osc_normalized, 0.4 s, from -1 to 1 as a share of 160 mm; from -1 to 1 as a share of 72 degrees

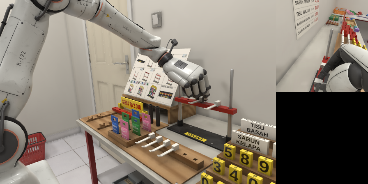R 741 -40 164, 47 -4 -88, -2 -100 3, 1, tips 22 50 176, 23 81 178, 9 64 89, -14 61 79, -31 60 72. Base. Camera 89 -515 376, 57 79 -22, 80 -60 -7

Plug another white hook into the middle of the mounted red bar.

[-0.003, 0.001, -0.024, 0.002, 0.005, -0.004, 1.00, 0.000, 0.000, 0.000, 0.000, 0.000, 0.000, 0.000, 0.000, 0.000, 0.000, 0.000, 0.000, 0.000, 0.000, 0.000, 0.000, 0.000, 0.000]
